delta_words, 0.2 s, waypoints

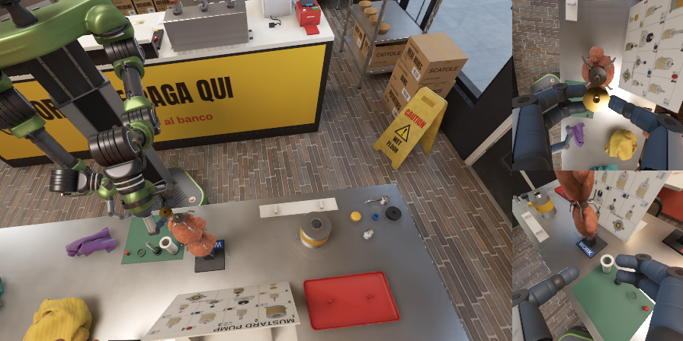R -479 766 387, 65 61 -44, -56 0 -83, 46, tips 0 -32 130, 12 31 130, -12 31 130. L -295 613 289, 16 99 5, 9 4 -100, 23, tips 0 20 128, 12 -22 130, -12 -18 129. Base. Camera 1830, -7 82 57, 100 8 0

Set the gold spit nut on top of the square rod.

R right 0 close 1t500500500i500500500m500500500 L right 1 down 1 tipaway 0 close 15t500492496i500510496m500505498 B500500500
